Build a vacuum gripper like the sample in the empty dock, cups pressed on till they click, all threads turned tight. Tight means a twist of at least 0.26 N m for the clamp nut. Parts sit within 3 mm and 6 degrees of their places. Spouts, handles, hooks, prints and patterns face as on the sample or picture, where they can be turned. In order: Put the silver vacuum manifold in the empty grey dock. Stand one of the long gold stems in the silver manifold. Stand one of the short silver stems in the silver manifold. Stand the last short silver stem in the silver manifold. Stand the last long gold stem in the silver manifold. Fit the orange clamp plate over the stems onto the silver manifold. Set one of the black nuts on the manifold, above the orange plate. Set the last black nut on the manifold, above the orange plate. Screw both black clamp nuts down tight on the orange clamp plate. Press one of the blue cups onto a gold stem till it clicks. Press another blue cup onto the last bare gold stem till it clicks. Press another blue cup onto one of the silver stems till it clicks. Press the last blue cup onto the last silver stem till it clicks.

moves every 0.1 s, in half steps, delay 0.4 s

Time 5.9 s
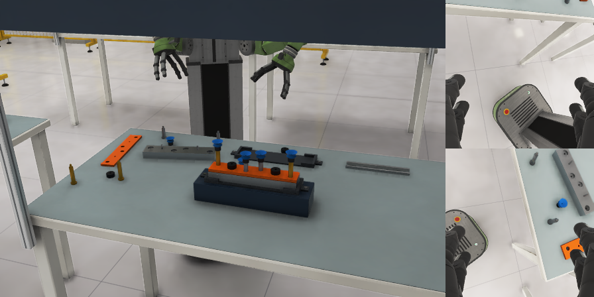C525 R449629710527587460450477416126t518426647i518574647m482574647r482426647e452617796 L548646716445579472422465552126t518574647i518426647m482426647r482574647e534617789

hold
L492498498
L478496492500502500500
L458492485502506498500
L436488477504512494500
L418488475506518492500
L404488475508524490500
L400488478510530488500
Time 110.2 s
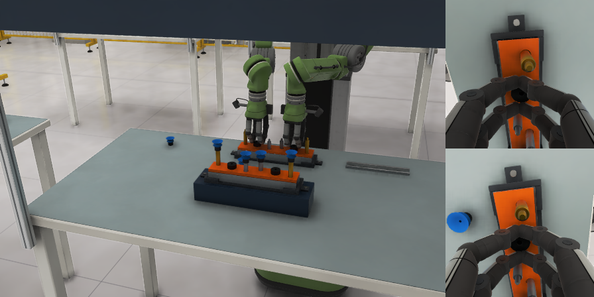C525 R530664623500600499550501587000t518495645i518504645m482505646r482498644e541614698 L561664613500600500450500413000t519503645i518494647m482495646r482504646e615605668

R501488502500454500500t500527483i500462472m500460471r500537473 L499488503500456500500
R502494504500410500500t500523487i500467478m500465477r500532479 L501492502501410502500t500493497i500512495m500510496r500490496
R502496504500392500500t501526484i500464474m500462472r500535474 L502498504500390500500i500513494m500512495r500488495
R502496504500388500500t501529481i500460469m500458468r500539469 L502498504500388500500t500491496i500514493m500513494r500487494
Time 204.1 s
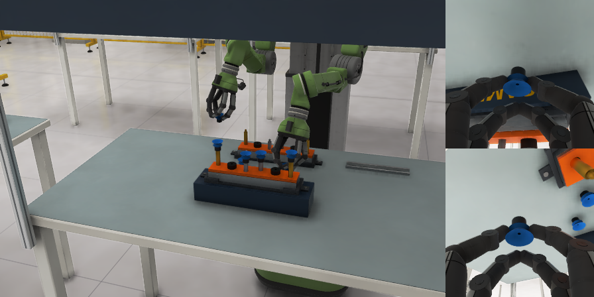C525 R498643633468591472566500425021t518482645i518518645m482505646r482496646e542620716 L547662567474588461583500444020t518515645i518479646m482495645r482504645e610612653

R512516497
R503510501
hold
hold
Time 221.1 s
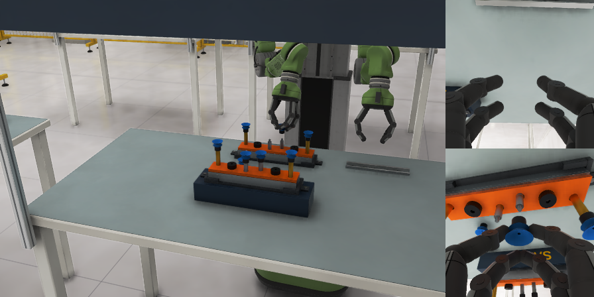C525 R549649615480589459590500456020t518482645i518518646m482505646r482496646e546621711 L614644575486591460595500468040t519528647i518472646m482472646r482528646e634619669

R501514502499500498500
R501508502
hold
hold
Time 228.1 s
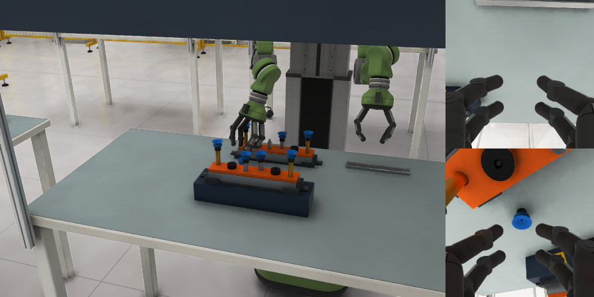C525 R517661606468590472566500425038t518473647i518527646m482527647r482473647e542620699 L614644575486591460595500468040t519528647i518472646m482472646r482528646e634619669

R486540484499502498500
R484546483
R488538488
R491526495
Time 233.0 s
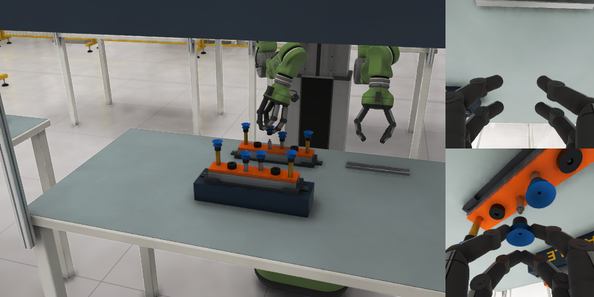C525 R538650616465591477556500417020t518483646i518519646m482506646r482497646e547619702 L614644575486591460595500468040t519528647i518472646m482472646r482528646e634619669

hold
hold
hold
R499500503
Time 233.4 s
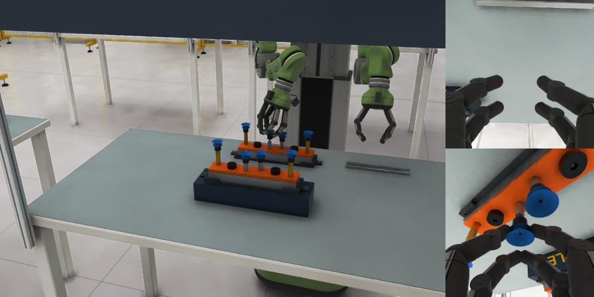C525 R538653616465591477556500417020t518483646i518519646m482506646r482497646e547620703 L614644575486591460595500468040t519528647i518472646m482472646r482528646e634619669

R499504503
R501508502
R500508500
R499506503
R499506503
R501508502
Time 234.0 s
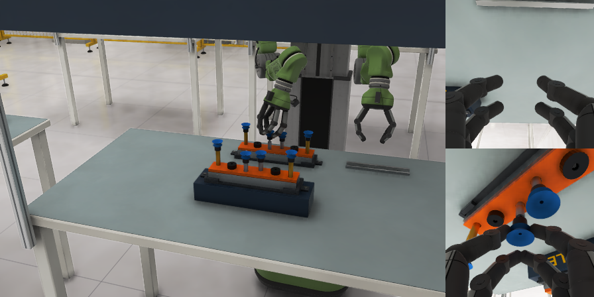C525 R538654616465591477556500417020t518483646i518519646m482506646r482497646e547620703 L614644575486591460595500468040t519528647i518472646m482472646r482528646e634619669

R501508502
R499510503
R499514503
R499516503
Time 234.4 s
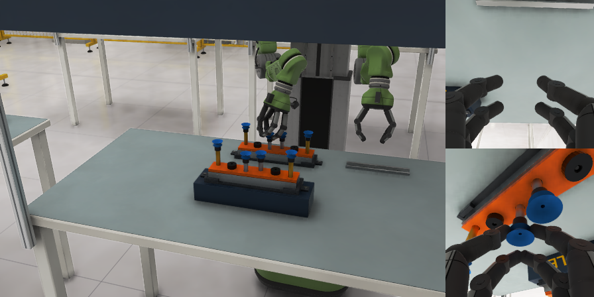C525 R538656616465591477556500417020t518483646i518519646m482506646r482497646e547620704 L614644575486591460595500468040t519528647i518472646m482472646r482528646e634619669

R499518503500500500500
R497520503
R498520505
hold
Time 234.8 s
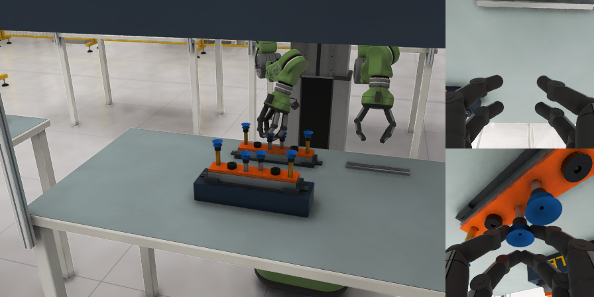C525 R538656615465590476556500417020t518483646i518519646m482506646r482497646e547620703 L615644575486591460595500468040t519528647i518472646m482472646r482528646e634619669

R499512503
R499506503
R499506503
hold
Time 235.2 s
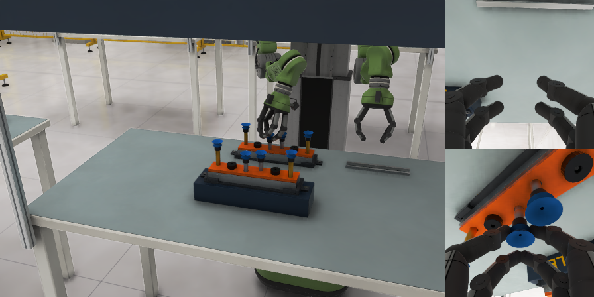C525 R538657615465590475556499417019t518484645i518519646m482506646r482497646e547620704 L615644575486591460595500468040t519528647i518472646m482472646r482528646e634619669

R500506504
hold
hold
R500500500
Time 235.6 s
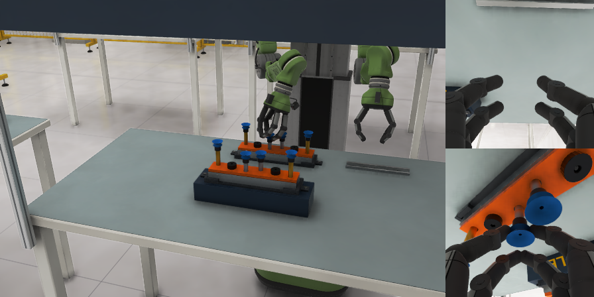C525 R538656615465591476556500417019t518483645i518519646m482506646r482497646e547620703 L614644575486591460595500468040t519528647i518472646m482472646r482528646e634619669

hold
R499500503
hold
hold
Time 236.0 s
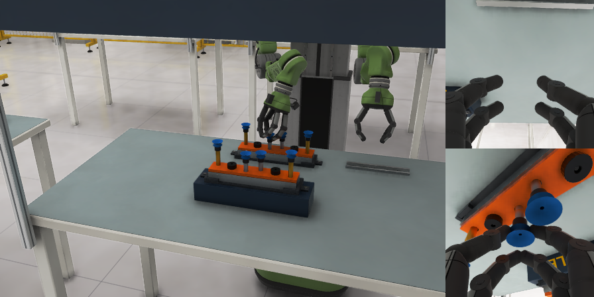C525 R538656615465591476556500417020t518483646i518519646m482506646r482497646e547620704 L614644575486591460595500468040t519528647i518472646m482472646r482528646e634619669

hold
Rm500460468r500541465
Rt500531482m500461468
Rr500540465
Rm500462468
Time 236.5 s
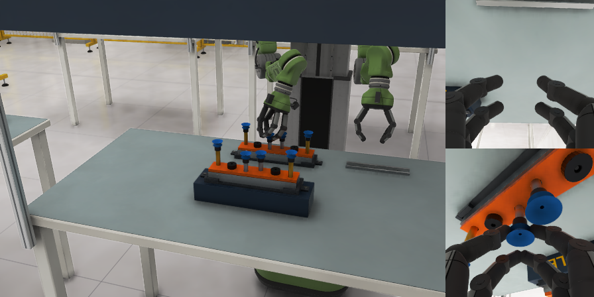C525 R538656615465591476556500417020t518483646i518519646m482506646r482497646e547620704 L614644575486591460595500468040t519528647i518472646m482472646r482528646e634619669

Rt500527486i500461478m500467474r500534472
Rt500512496i500482494m500487492r500514491
Rt500499500i500500501m500504501r500495501
Rt500499500i500501500m500506501r500493501
R499500503t500499500i500501500m500506501r500493501
Rt500499499i500501499
Rt500496499i500504499m500505500r500495500
Rt500488500i500511500m500515500r500486500
Rt500488501m500516501r500481501
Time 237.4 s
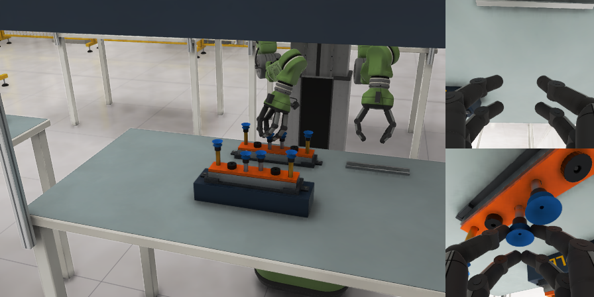C525 R538656615465591476556500417024t518481646i518521647m482509645r482494646e547620704 L614644575486591460595500468040t519528647i518472646m482472646r482528646e634619669

Rt500493501i500506501
Rt500500501i500501500r500491500
R504492505t500503500i500497500m500502500r500497499
R508484507t500503500
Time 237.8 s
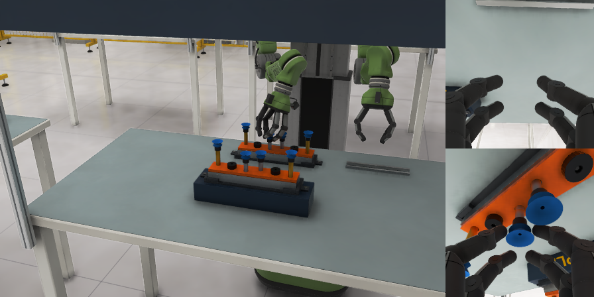C525 R538656615465591476556500417033t518476645i518525646m482517646r482486646e547620704 L614644575486591460595500468040t519528647i518472646m482472646r482528646e634619669

R515466513
R522446519500498500500r500501500
R527432525500488500500m500499500
R529426529500476500500
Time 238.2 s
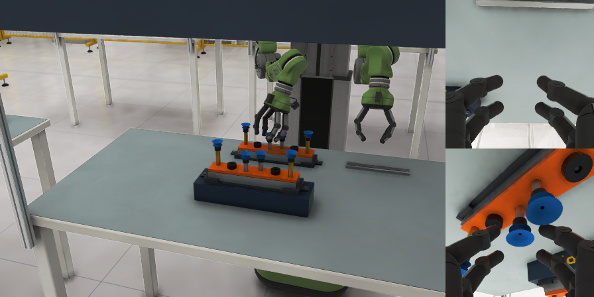C525 R538656616465591476556500417044t518470647i518530647m482529647r482471647e547620704 L614644575486591460595500468040t519528647i518472646m482472646r482528646e634619669

R530430532502466499500
R530434532502462499500
R526446528500466500500
R519458522501474502500
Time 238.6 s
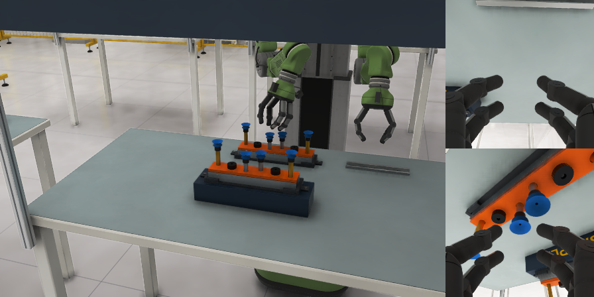C525 R542645619466590474559499419041t518472647i518528647m482529647r482471646e548618705 L614644575486591460595500468040t519528647i518472646m482472646r482528646e634619669

R511472515503482501500
R509484509502490499500
R504492505500496500500
hold
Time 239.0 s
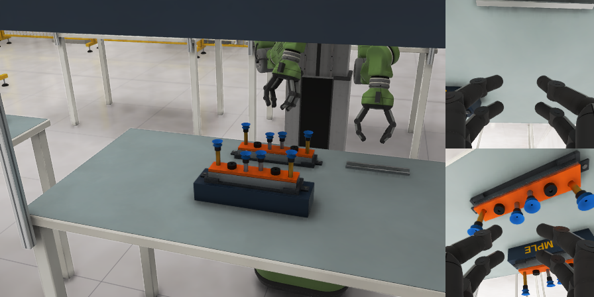C525 R549632625474590467578499437041t518472646i518528647m482528647r482472646e547615709 L614644575486591460595500468040t519528647i518472646m482472646r482528646e634619669

hold
hold
hold
hold
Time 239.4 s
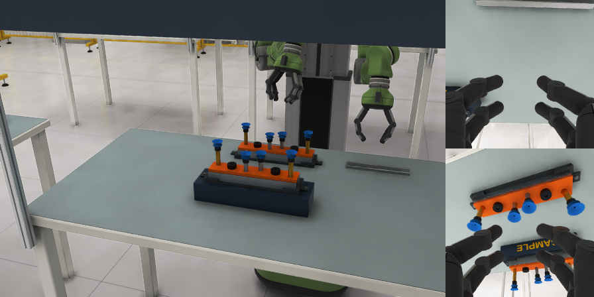C525 R551628627476591465583500444041t518472646i518528647m482528647r482472646e547614710 L614644575486591460595500468040t519528647i518472646m482472646r482528646e634619669

R499500503
hold
hold
hold
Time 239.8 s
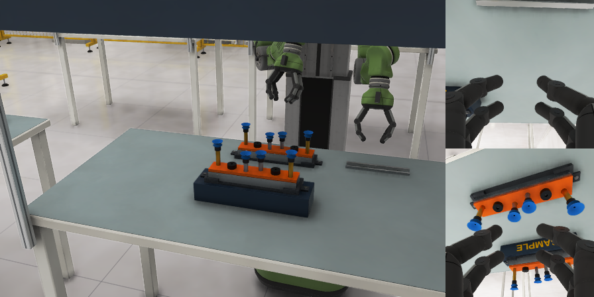C525 R551627627476591465583500444041t518472646i518528647m482528647r482472646e547614710 L614644575486591460595500468040t519528647i518472646m482472646r482528646e634619669

hold
hold
hold
hold
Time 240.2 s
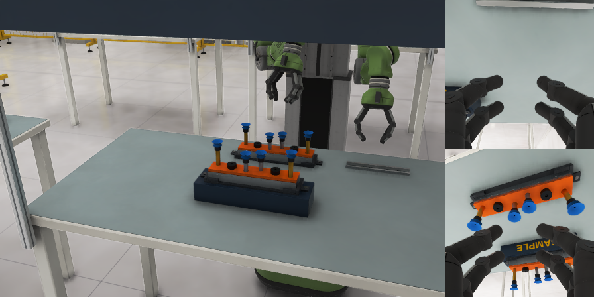C525 R551628627476591465583500444041t518472647i518528647m482528647r482472646e547614710 L614644575486591460595500468040t519528647i518472646m482472646r482528646e634619669

done
